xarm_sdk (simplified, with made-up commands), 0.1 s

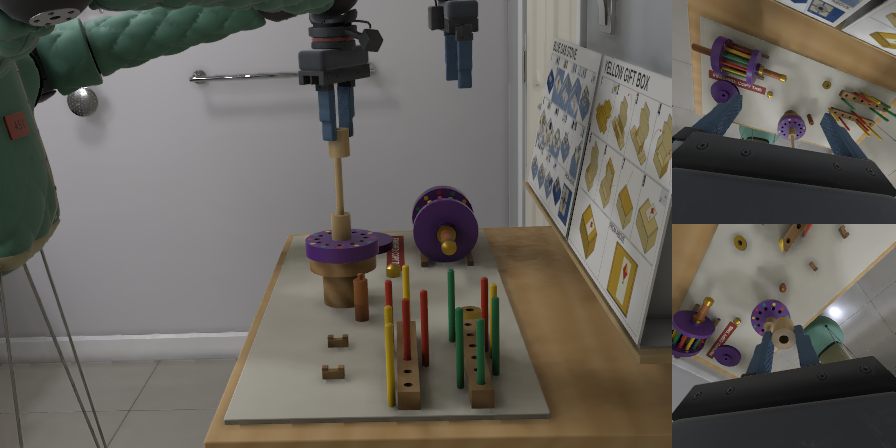R 691 -252 298, 0 0 -100, -64 -76 0, 29. L 895 -108 352, 0 0 -100, 0 -100 0, 110. Camera 647 -1591 509, 2 97 -26, 100 -4 -5
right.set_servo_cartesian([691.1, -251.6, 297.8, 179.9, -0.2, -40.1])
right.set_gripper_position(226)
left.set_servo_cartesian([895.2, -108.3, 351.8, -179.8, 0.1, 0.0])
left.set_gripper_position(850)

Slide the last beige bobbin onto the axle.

right.set_servo_cartesian([689.8, -205.5, 308.6, 180.0, 0.0, -40.1])
right.set_gripper_position(1)
left.set_servo_cartesian([895.1, -108.1, 351.8, -179.8, 0.1, 0.1])
